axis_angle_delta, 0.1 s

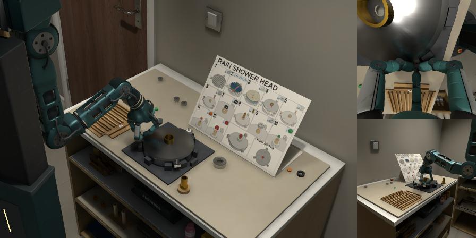R 363 -173 60, 0 0 -100, -66 75 0, 12, tips 0 -14 136, 12 7 137, -13 7 136. Base. Camera -820 -784 1171, 74 29 -61, 39 -92 3

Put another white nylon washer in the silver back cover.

position: 0.0 0.0 0.0; gripper: 0.9; thumb: 0.0 0.1 0.0; index: -0.1 0.0 0.0; middle: 0.1 0.0 0.0
base: 0.0 0.0 0.0
